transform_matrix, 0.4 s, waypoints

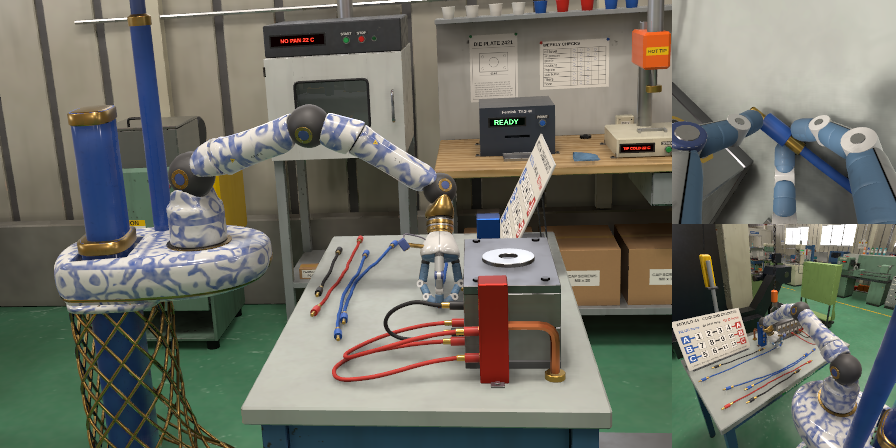R 625 -256 859, -7 -49 -87, 10 86 -50, 23, tips 0 -29 146, 12 8 145, -12 8 145. Base. Camera 492 -2077 1525, -4 97 -26, 100 3 -6
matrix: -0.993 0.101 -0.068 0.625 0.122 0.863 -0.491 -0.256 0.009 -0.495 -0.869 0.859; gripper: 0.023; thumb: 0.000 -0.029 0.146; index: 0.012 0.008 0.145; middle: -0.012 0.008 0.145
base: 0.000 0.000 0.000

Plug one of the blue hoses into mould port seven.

matrix: -0.992 0.077 -0.101 0.626 0.126 0.686 -0.717 -0.253 0.014 -0.723 -0.690 0.861; gripper: 0.002; thumb: 0.000 -0.022 0.144; index: 0.006 0.004 0.141; middle: -0.005 0.003 0.141
